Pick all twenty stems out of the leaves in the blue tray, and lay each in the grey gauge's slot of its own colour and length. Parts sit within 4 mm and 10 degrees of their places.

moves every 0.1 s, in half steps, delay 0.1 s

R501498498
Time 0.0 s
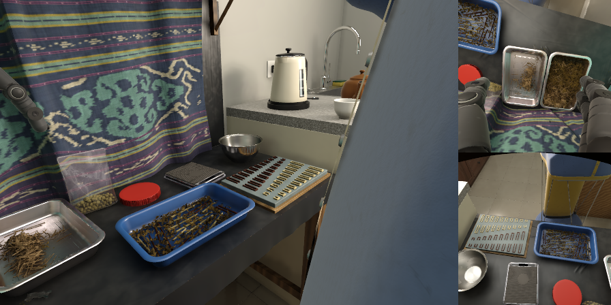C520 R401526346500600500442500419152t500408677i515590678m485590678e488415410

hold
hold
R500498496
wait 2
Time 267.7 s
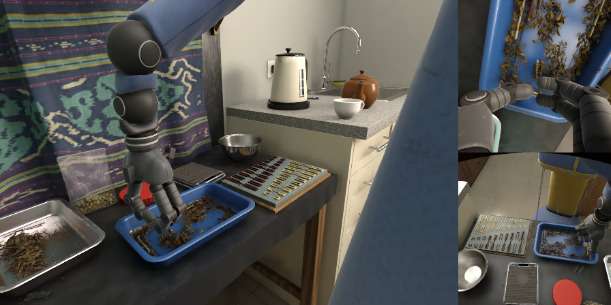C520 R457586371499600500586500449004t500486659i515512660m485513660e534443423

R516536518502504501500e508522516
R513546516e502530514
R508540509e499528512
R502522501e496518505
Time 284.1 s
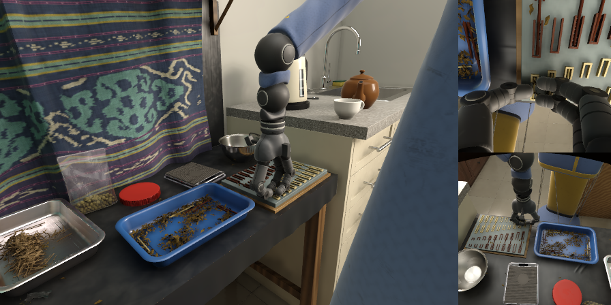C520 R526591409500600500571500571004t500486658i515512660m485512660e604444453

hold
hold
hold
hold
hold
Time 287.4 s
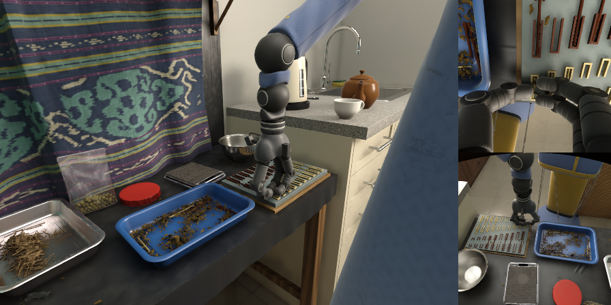C520 R526591409500600500571500571004t500486658i515512660m485512660e604444453

hold
hold
hold
hold
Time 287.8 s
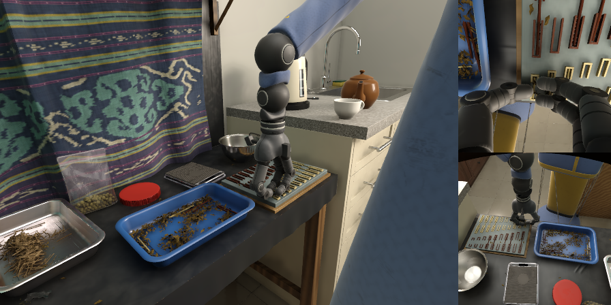C520 R526591409500600500571500571004t500486658i515512660m485512660e604444453

hold
hold
hold
hold
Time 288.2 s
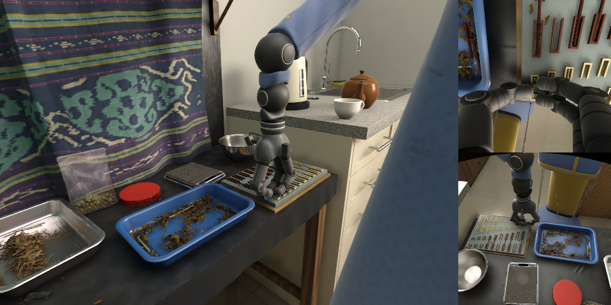C520 R526591409500600500571500571004t500486658i515512660m485512660e604444453

hold
hold
hold
hold
hold
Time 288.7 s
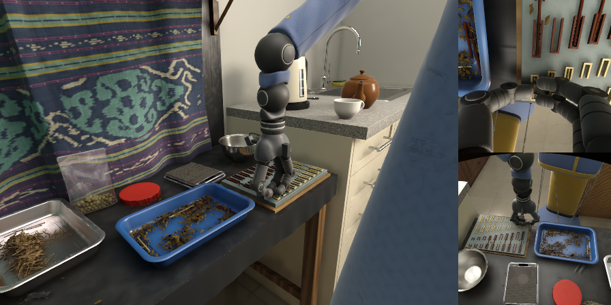C520 R526591409500600500571500571004t500486658i515512660m485512660e604444453

hold
hold
hold
hold
hold
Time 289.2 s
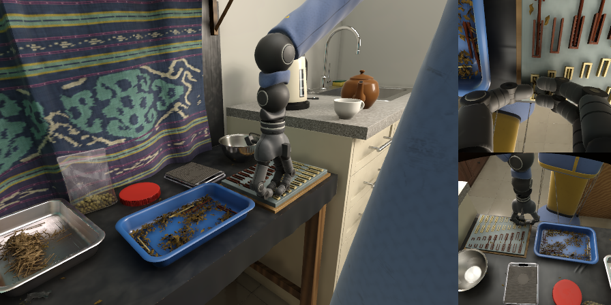C520 R526591409500600500571500571004t500486658i515512660m485512660e604444453

hold
hold
hold
hold
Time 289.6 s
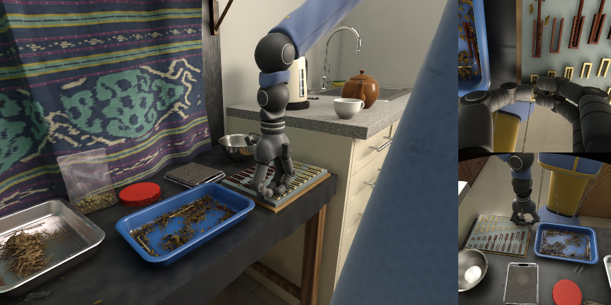C520 R526591409500600500571500571004t500486658i515512660m485512660e604444453

hold
hold
hold
hold
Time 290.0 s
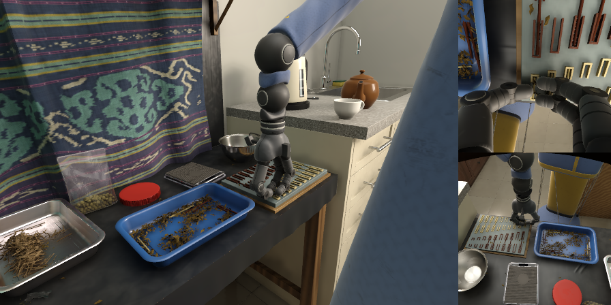C520 R526591409500600500571500571004t500486658i515512660m485512660e604444453

hold
hold
hold
hold
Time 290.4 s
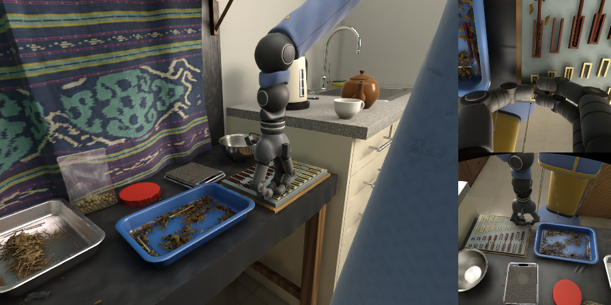C520 R526591409500600500571500571004t500486658i515512660m485512660e604444453

hold
hold
hold
hold
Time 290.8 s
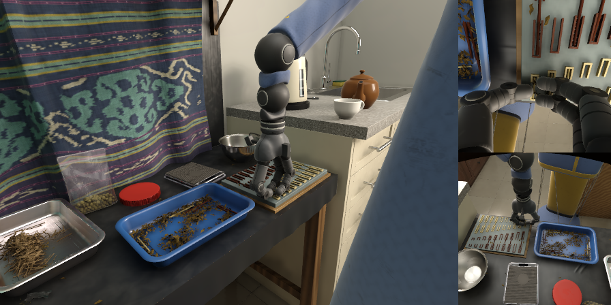C520 R526591409500600500571500571004t500486658i515512660m485512660e604444453

hold
hold
hold
hold
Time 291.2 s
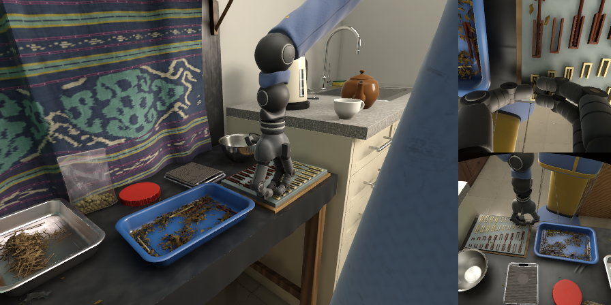C520 R526591409500600500571500571004t500486658i515512660m485512660e604444453

hold
hold
hold
hold
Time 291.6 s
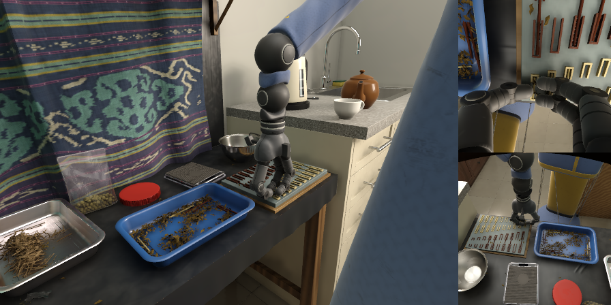C520 R526591409500600500571500571004t500486658i515512660m485512660e604444453

hold
hold
hold
hold
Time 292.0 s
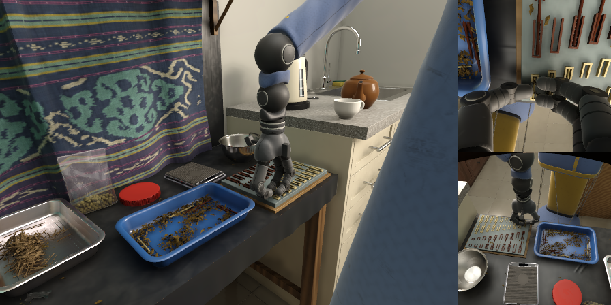C520 R526591409500600500571500571004t500486658i515512660m485512660e604444453

hold
hold
hold
hold
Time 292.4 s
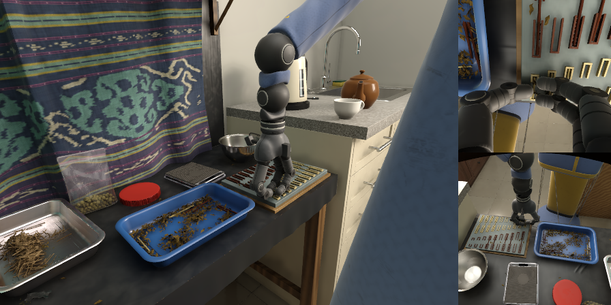C520 R526591409500600500571500571004t500486658i515512660m485512660e604444453

hold
hold
hold
hold
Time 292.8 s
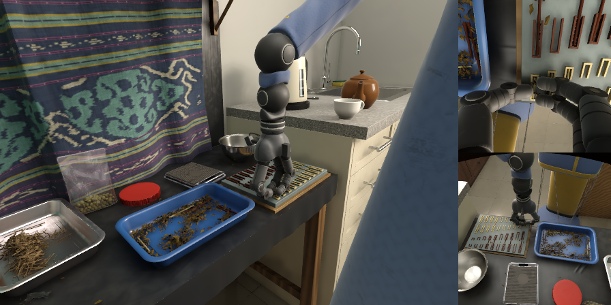C520 R526591409500600500571500571004t500486658i515512660m485512660e604444453

hold
R498482496
R491464493502498501500
R461458472503496505500
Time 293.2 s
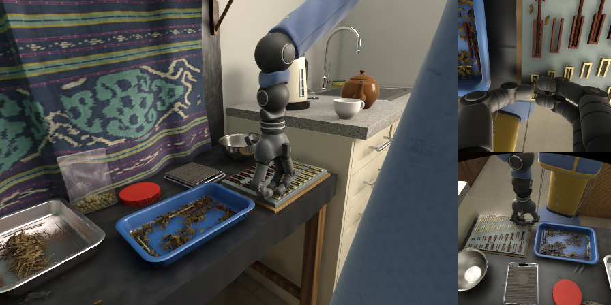C520 R526590409500600500571500571004t500486658i515512660m485512660e604443453

R428462449508494509500e434476481
R405476433510492510500e396480474
R396488426511490511500e383490471
R399502428510490513500e385508471
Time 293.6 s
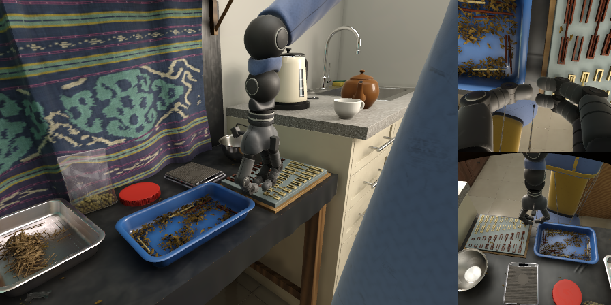C520 R513583400495600504568500574004t500486658i515512660m485512660e591437448

R411512435509492512500e397518472
R434512451507494511500e425518479
R458510467504496508500e453512486
R480504484e482510496
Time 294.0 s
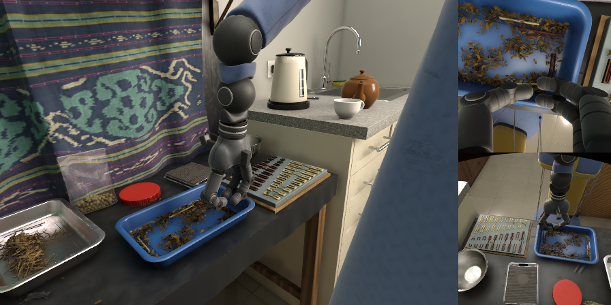C520 R494585387487599511563500577004t500486658i515512660m485512660e568439442

Re499506502
R501498498502500501500
hold
hold
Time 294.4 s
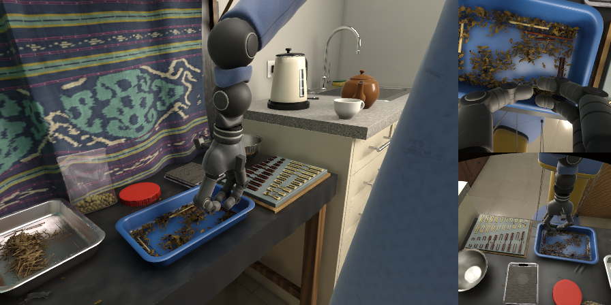C520 R492585386485598511563501578004t500486658i515512660m485512660e565439440

hold
hold
hold
hold
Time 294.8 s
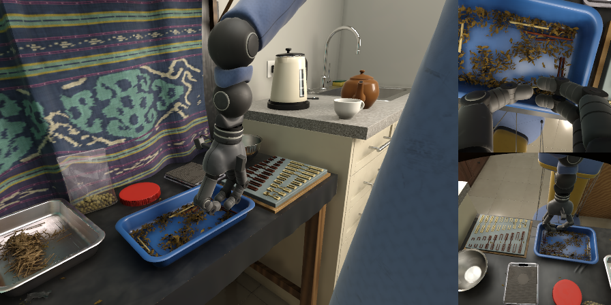C520 R492585386485598512563501578004t500486658i515512660m485512660e565439440

hold
hold
hold
hold
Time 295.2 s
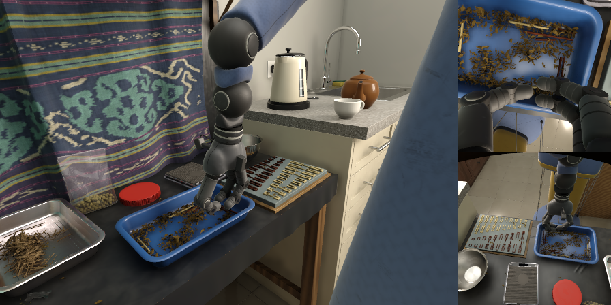C520 R492585386485598512563501578004t500486658i515512660m485512660e565439440

hold
hold
hold
hold
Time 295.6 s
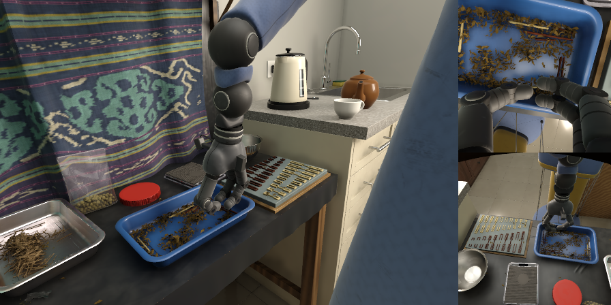C520 R492585386485598512563501578004t500486658i515512660m485512660e565439440

hold
hold
hold
hold
